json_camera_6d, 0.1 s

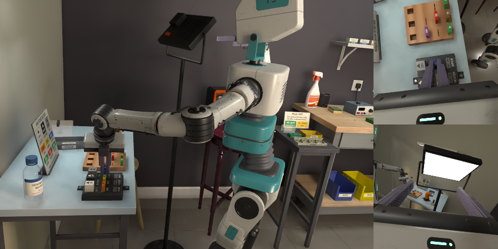R 211 -439 1651, -86 15 -50, -51 -40 76, 128. L -294 160 1133, -16 71 69, 98 4 20, 8. Base. Camera 597, 10 -94 -32
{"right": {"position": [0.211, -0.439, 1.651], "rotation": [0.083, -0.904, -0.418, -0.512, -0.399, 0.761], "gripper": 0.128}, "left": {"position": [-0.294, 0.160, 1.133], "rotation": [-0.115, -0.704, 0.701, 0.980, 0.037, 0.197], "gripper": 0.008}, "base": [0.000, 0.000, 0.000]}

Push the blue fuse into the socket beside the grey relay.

{"right": {"position": [0.211, -0.439, 1.651], "rotation": [0.083, -0.904, -0.418, -0.512, -0.399, 0.761], "gripper": 0.128}, "left": {"position": [-0.295, 0.171, 1.136], "rotation": [-0.115, -0.703, 0.701, 0.980, 0.036, 0.198], "gripper": 0.000}, "base": [0.000, 0.000, 0.000]}
